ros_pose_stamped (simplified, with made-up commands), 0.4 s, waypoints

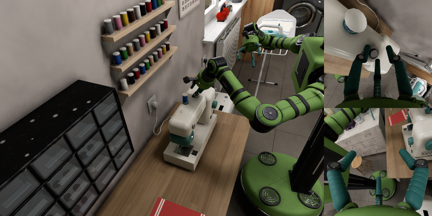R 353 -62 374, -6 91 -41, 99 11 10, 102. L 601 168 306, 45 -31 -84, 69 -46 55, 44. Camera 427 1023 913, 31 -71 -63, -94 -32 -11
right_pose: {position: {x: 0.3529, y: -0.0623, z: 0.3744}, orientation: {x: -0.538, y: -0.645, z: -0.393, w: 0.375}}
right_gripper: {position: 0.1020}
left_pose: {position: {x: 0.6013, y: 0.1676, z: 0.3055}, orientation: {x: 0.845, y: 0.451, z: 0.133, w: 0.254}}
left_gripper: {position: 0.0441}

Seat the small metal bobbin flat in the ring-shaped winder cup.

right_pose: {position: {x: 0.3533, y: -0.0619, z: 0.3744}, orientation: {x: -0.538, y: -0.645, z: -0.393, w: 0.375}}
left_pose: {position: {x: 0.5964, y: 0.1722, z: 0.3239}, orientation: {x: 0.844, y: 0.451, z: 0.135, w: 0.258}}
